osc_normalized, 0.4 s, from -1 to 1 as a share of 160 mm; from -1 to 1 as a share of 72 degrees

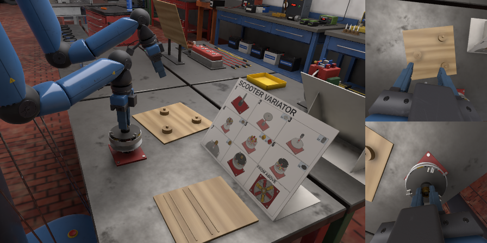R 368 31 124, 0 0 -100, -41 -91 0, 18. L 535 260 233, 34 4 -94, 10 -100 0, 60. Base. Camera 355 -810 599, 23 84 -49, 97 -24 4

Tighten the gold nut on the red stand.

[0.002, 0.005, -0.001, -0.004, -0.003, -0.637, 0.74, 0.000, 0.000, 0.000, 0.000, 0.000, 0.000, -0.28, 0.000, 0.000, 0.000]
